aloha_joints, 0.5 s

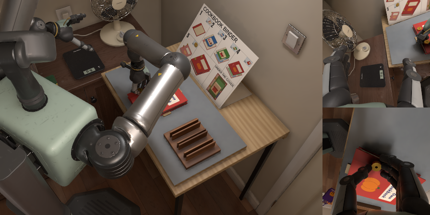R joints 96 3 -109 80 -73 9 164, 536 28 66, 0 0 -100, 100 7 0, 20, tips 0 -19 145, 23 16 146, 0 19 147, -23 16 146. L joints 146 -11 133 143 70 -25 -167, 517 292 286, 79 -19 -58, -50 -75 -43, 126, tips 0 76 145, 23 -74 147, 0 -74 147, -23 -74 147. Torso joints 753. Base. Camera -189 -572 1195, 49 33 -81, 55 -83 0
[2.543, -0.198, 2.314, 2.501, 1.223, -0.433, -2.918, 1.00, 0.000, 0.076, 0.145, 0.023, -0.074, 0.147, 0.000, -0.074, 0.147, -0.023, -0.074, 0.147, 1.678, 0.044, -1.899, 1.390, -1.270, 0.156, 2.856, 0.16, 0.000, -0.019, 0.145, 0.023, 0.016, 0.146, 0.000, 0.019, 0.147, -0.023, 0.016, 0.146, 0.753, 0.000, 0.000, 0.000]

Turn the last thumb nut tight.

[2.546, -0.200, 2.313, 2.502, 1.223, -0.430, -2.916, 1.00, 0.000, 0.076, 0.145, 0.023, -0.074, 0.147, 0.000, -0.074, 0.147, -0.023, -0.074, 0.147, 1.717, 0.030, -1.955, 1.401, -1.220, 0.202, 2.622, 0.17, 0.000, -0.020, 0.145, 0.023, 0.018, 0.146, 0.000, 0.020, 0.147, -0.023, 0.018, 0.146, 0.752, 0.000, 0.000, 0.000]
